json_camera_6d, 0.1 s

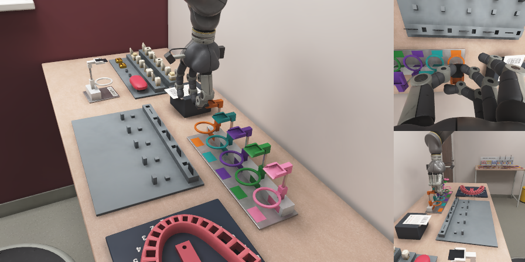R 1 -93 935, -8 80 60, -40 -58 71, 8, tips 0 -19 173, 30 50 178, 0 13 178, -30 -21 141. Base. Camera 1463, 4 -83 -56
{"arm": {"position": [0.001, -0.093, 0.935], "rotation": [-0.914, 0.177, -0.364, -0.396, -0.579, 0.713], "gripper": 0.008, "thumb": [0.000, -0.019, 0.173], "index": [0.030, 0.050, 0.178], "middle": [0.000, 0.013, 0.178], "ring": [-0.030, -0.021, 0.141]}, "base": [0.000, 0.000, 0.000]}

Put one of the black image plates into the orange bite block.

{"arm": {"position": [0.004, -0.094, 0.937], "rotation": [-0.914, 0.179, -0.364, -0.397, -0.578, 0.713], "gripper": 0.000, "thumb": [0.000, -0.009, 0.169], "index": [0.030, 0.051, 0.178], "middle": [0.000, 0.000, 0.173], "ring": [-0.030, -0.021, 0.141]}, "base": [0.000, 0.000, 0.000]}
